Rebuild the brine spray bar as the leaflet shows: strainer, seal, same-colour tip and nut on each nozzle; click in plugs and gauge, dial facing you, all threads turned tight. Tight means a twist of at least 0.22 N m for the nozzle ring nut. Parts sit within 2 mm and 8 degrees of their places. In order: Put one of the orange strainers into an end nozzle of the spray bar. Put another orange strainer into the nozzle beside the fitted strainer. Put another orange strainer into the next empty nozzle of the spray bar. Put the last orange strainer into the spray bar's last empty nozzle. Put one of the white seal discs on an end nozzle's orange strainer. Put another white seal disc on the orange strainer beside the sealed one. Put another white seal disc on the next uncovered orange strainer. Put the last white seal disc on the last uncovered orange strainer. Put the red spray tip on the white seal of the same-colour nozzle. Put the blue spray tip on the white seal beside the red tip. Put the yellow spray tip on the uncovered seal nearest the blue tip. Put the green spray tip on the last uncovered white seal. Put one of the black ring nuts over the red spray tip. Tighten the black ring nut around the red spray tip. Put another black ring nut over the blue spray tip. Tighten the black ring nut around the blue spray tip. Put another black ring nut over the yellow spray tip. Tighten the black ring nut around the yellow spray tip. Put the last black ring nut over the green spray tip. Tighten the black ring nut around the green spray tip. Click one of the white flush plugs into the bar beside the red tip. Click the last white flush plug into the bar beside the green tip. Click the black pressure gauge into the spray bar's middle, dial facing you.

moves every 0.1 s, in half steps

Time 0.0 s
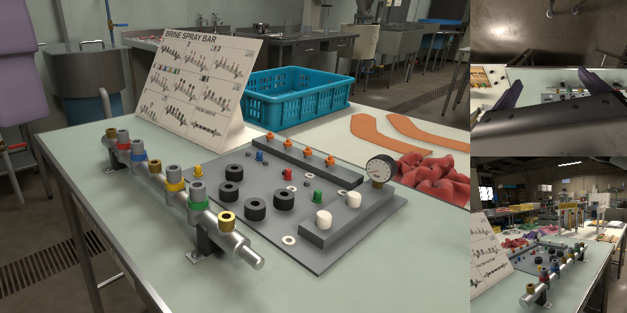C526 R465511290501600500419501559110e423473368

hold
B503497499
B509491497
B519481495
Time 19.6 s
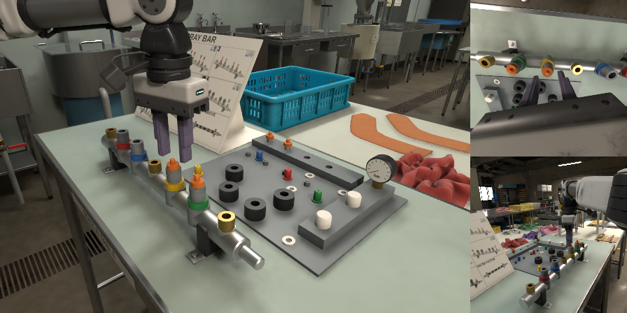C526 R477558366500600500415500553036e388508377

R550504583500496500500
R561514595500496500500
R569518597500494500500
R575518594500494500500
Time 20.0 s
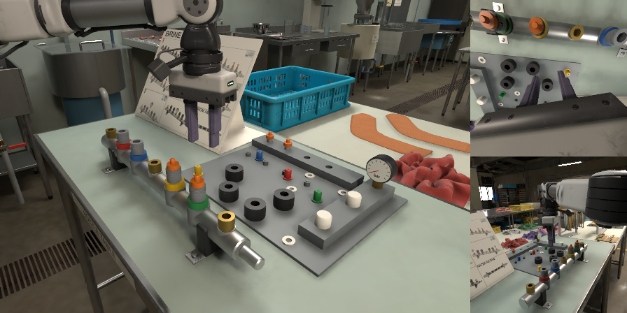C526 R489559385500600499414500550036e399508382

R581518591502494498500
R586518585502494498500
R589518579502494498500e594510521
R593518578502494500500e603510516
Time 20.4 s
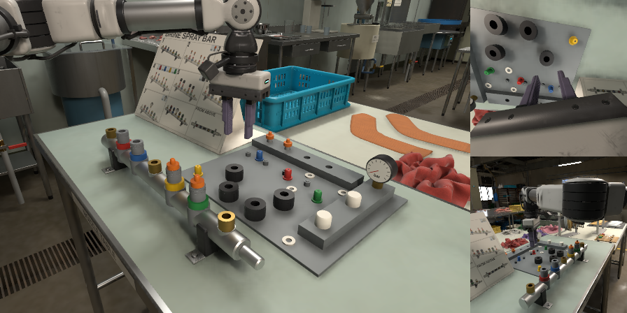C526 R506562402500600499411500547036e417509387

R595520574502494500500e607508511
R597520572502494500500e614504503
R596520570502494498500e617506498
R590522565
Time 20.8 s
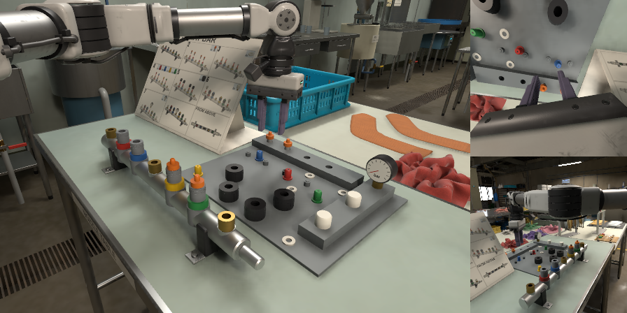C526 R525566417500600499410500543036e439510388

R567528549502496498500
R541530530
R517520514
R506508505
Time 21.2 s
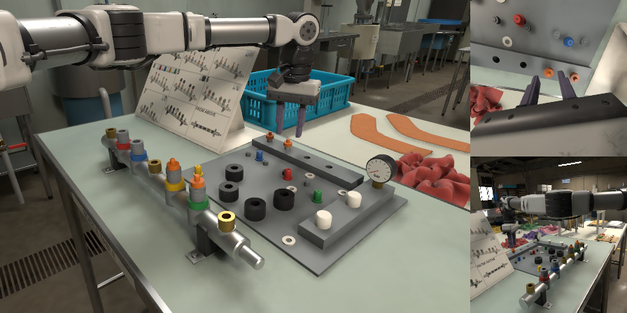C526 R535571424500600500409500541036e452513386

hold
hold
hold
R500522500
R500542500
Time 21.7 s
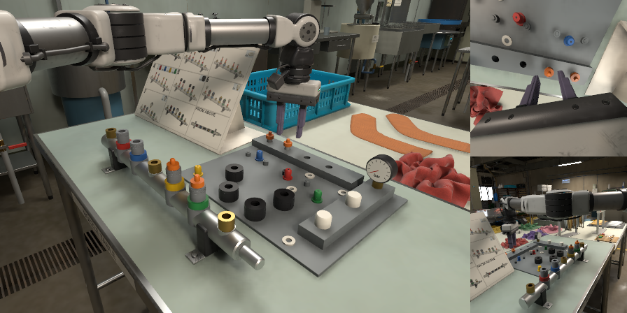C526 R535572424501600500409500541036e452513386

R498540500
R500520500
hold
R500502500
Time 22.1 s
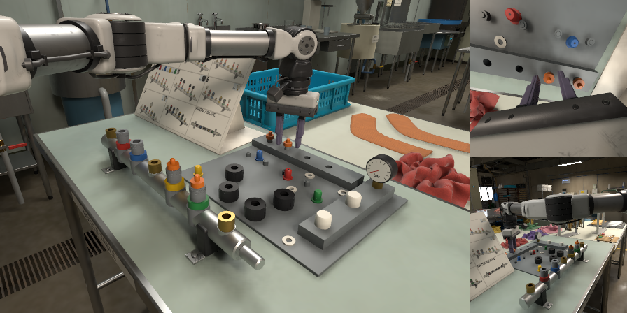C526 R535578424500600500409500541036e452516386

hold
hold
hold
R500500500500500500479
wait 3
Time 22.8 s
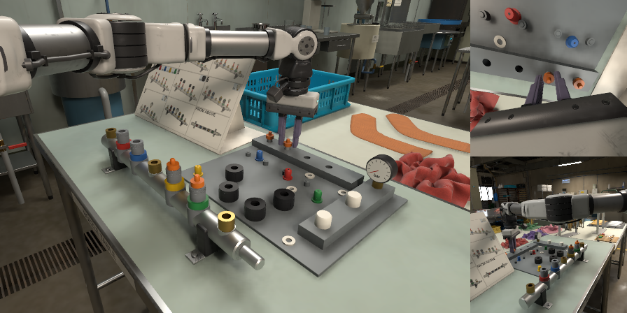C526 R535578424500600500409500541021e452516386

hold
hold
R500488500
R500466500500500500493
R488452495500500500504
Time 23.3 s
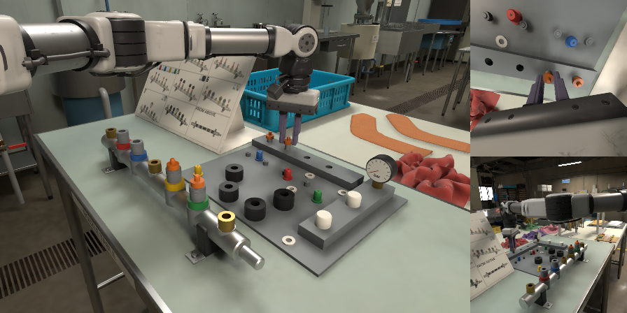C526 R535575424500600500409500541020e452515386

R471450489
R444460478
R419466468
R399472460
